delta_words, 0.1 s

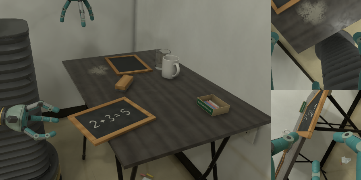R -268 500 730, 97 19 15, -19 98 -3, 73, tips 0 -44 147, 39 22 147, -39 22 146. L -253 249 1191, 0 100 0, 40 0 -91, 142, tips 0 82 147, 71 -41 147, -71 -41 147. Camera 499, 1 45 89, 100 -3 0

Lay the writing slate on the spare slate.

R right 24 down 1 away 3 close 8t500505500i496498500m504497500 L right 0 tipaway 0
